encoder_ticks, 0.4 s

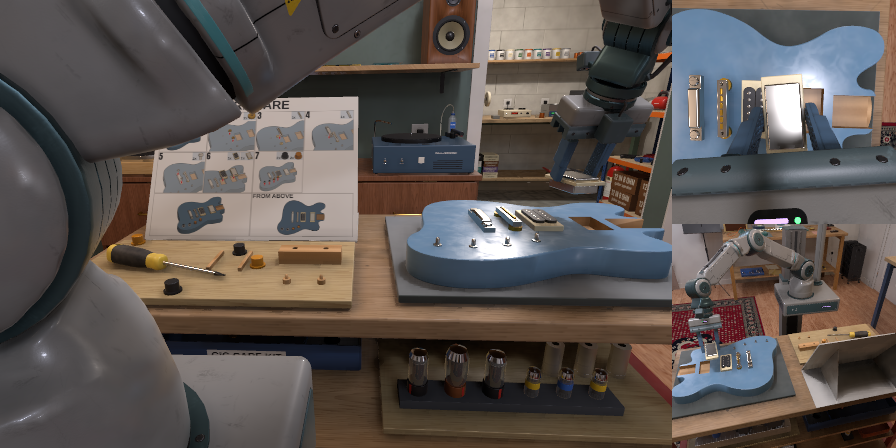R joints 66 56 31 60 -7 55 -53, 564 -490 1007, 40 3 -91, 11 -99 2, 45. Torso joints 547. Camera -96 -152 1134, 95 7 -31, 7 -100 -2
2798,2684,2401,2728,1973,2669,1441,45,547

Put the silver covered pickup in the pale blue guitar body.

2795,2748,2384,2646,1986,2663,1464,41,547
